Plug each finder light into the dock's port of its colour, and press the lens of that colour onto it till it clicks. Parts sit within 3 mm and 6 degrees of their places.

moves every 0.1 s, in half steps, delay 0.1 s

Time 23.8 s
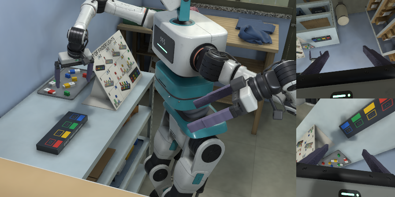C530 R425691606484594530412500452128e447614659 L535634459419557516477494403128e625641496

R476508532500492500460 L474506520512496492460
R459514549500490500460 L458512531516494486460
R449518563500486500500 L445516541522492482500
R437522579502482502460 L433520551526488476500
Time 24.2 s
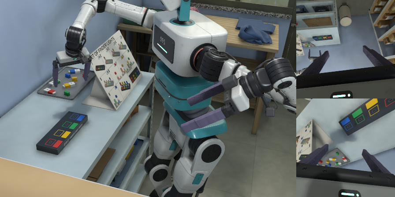C530 R420692612482594529415500448124e447615665 L529636463423561518480503402128e624639494

R427524591502478502460 L425526559530486474460
R425526597502476500460 L421530561530484472462e453470453
R425526597502476502478 L421530561530482470500e439478445
R425526597502478502500 L421532559528480470500
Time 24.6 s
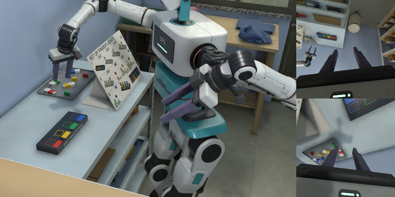C530 R405698631478594527424500435044e450619680 L514641475434570525493527404051e617631486

R427526599502478502500e523516556 L423534559528480470500
R429528597500476502500e521514548 L423536559526480470500
R429528595500476502500 L423536559524480468500
R431536597502476502500 L423538559522478466500
